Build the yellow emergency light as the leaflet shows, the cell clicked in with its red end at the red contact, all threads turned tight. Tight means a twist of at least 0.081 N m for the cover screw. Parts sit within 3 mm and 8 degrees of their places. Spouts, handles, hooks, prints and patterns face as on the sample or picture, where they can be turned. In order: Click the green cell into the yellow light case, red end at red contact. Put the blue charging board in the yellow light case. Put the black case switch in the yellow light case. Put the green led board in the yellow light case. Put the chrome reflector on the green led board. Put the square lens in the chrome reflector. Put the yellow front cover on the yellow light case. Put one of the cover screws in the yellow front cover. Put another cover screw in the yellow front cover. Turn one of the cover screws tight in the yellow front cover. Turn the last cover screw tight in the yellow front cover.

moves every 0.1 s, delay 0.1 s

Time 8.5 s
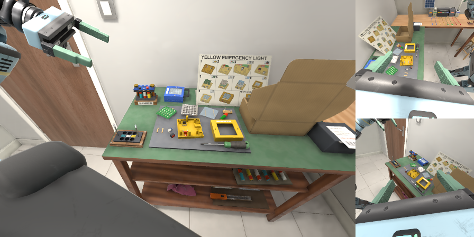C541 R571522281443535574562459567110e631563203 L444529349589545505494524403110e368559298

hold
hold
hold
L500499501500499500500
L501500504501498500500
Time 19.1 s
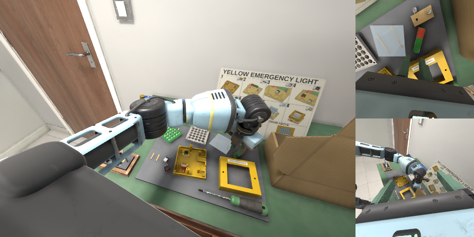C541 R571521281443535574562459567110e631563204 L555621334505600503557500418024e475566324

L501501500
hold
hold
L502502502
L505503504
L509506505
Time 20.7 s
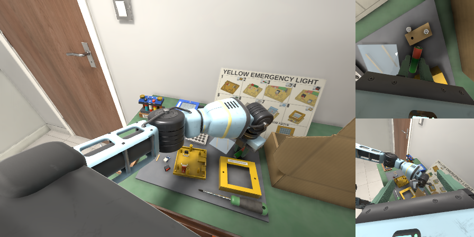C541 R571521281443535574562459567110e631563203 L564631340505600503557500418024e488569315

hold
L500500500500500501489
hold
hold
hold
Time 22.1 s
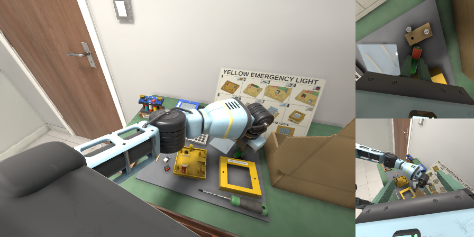C541 R571521281443535574562459567110e631563203 L564631340504600503558500418018e489569314

L496477499500504500500
L490476499500510500500
L485479497500518500500
L477487496499526500500
L472494496499532501500
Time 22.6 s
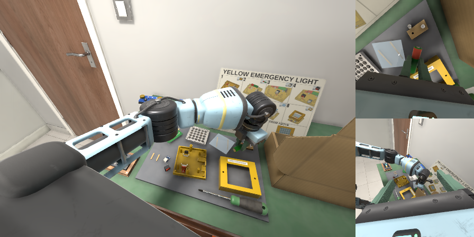C541 R571521281443535574562459567110e631563204 L560620339505600503544500410018e482564321

L468498496499535501500
L467500495500536500500
L467500494499537500500
L467501494499537501500
L467501495500537501500
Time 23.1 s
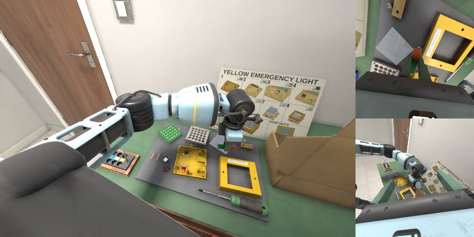C541 R571521281443535574562459567110e631563203 L543618336506600499480500402018e463565329

L467500495500537500500
L467500495499538500500
L467500495499538501500
L467500495500537501500
L467500495500537501500
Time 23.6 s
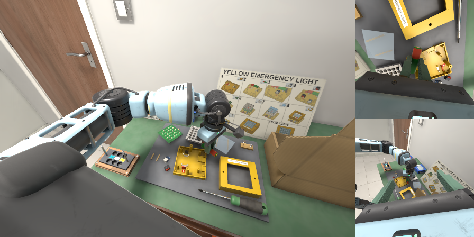C541 R571521281443535574562459567110e631563203 L525618333504600496422500438018e446564333

L466500495499537501500
L467501495499536501500
L472504496500532500500
L477507497500526500500
L483510498500519501500
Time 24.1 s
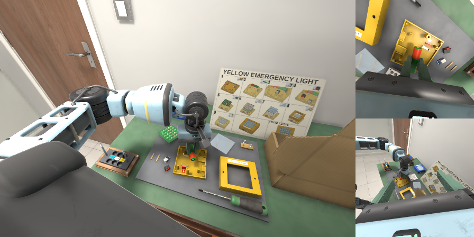C541 R571521281443535574562459567110e631563203 L508619331500600495400500499018e431563334

L490512498500512501500
L496510499
L499507500
L500504501
L500502500
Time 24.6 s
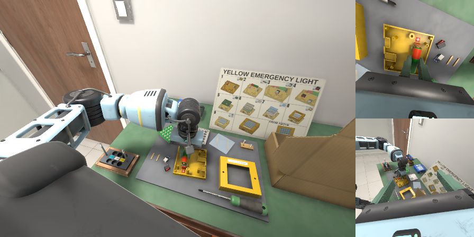C541 R571521281443535574562459567110e631563203 L503624330498600495402499519018e427565333

hold
hold
hold
L500502500499500500500
L500504500499499500500
L501505500
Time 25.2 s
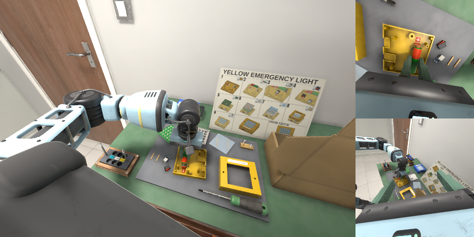C541 R571521281443535574562459567110e631563203 L503625330498600494402500518018e427566333

L501505501
L500505500
L500505500
L500506500
L500506500
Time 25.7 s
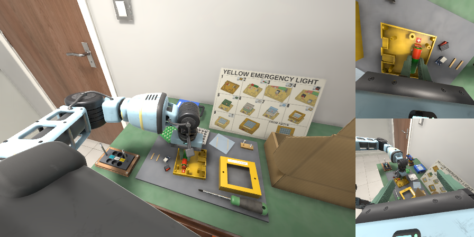C541 R571521281443535574562459567110e631563203 L503628330498600494402500518018e427567333

L500506500
L500508500
L500500500
hold
hold
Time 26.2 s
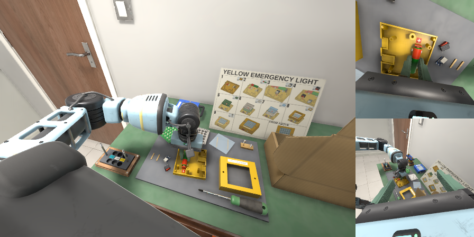C541 R571521281443535574562459567110e631563203 L503628330498600494402500518018e427567333

hold
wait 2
L500500500
L500502500
L500504500499499500500
L499506500
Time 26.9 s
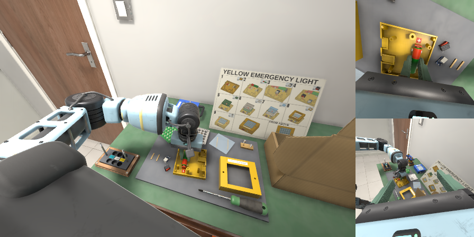C541 R571521281443535574562459567110e631563204 L503628330499600494402500518018e427567333

L499508499
L499510499
L499512499
L499514499
L500499500500500500500
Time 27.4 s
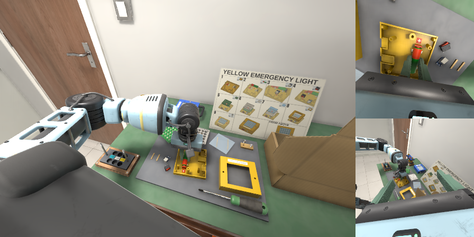C541 R571521281443535574562459567110e631563204 L503629331499600493401500517018e427568333

hold
R500499500
hold
hold
hold
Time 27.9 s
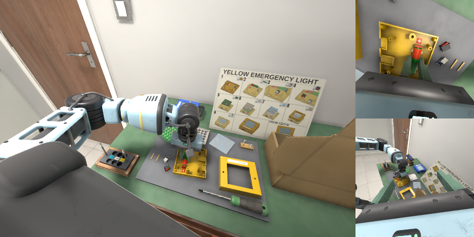C541 R571521281443535574562459567110e631563204 L503629330499600494401500517018e427568333

L500500500
L499502499
L499503499
L500504500
L500504501
L500504500
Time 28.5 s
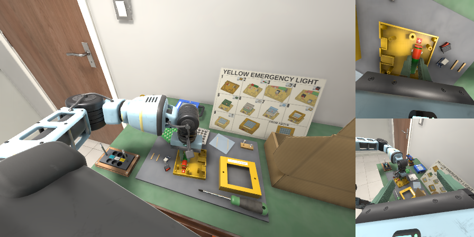C541 R571521281443535574562459567110e631563204 L503630330499600494401500517018e427568333

L500505500
hold
L500500500
hold
hold
hold
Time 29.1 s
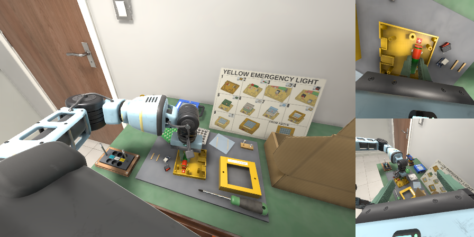C541 R571521281443535574562459567110e631563203 L503630330499600494401500517018e427568332

hold
hold
L500500500500500500510
L500500500500500500509
hold
hold
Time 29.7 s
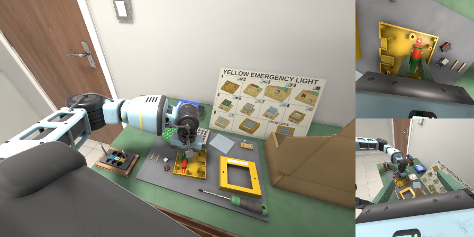C541 R571521281443535574562459567110e631563203 L503630330499600494401500517027e427568332

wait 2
L500495500
L499489500500501500497
L495484502500504500500
L490482505500508500500
L482483509500514500500
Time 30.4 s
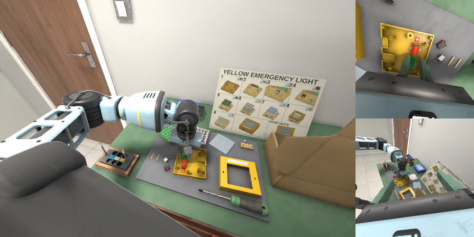C541 R571521281443535574562459567110e631563203 L502625331499600494402500521024e426566333

L475487512500520500500
L472494513500522500500
L474500512501520500500
L482504509501514500500
L491505505500508501500
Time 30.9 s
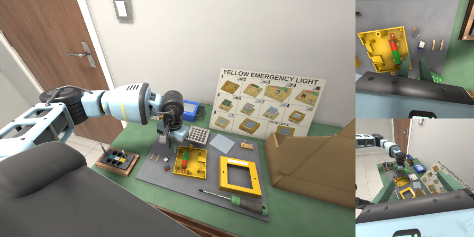C541 R571521281443535574562459567110e631563203 L489621337498600495415500553024e415562331

L497503502
L499501500500501500500
hold
hold
L499502498500500500497
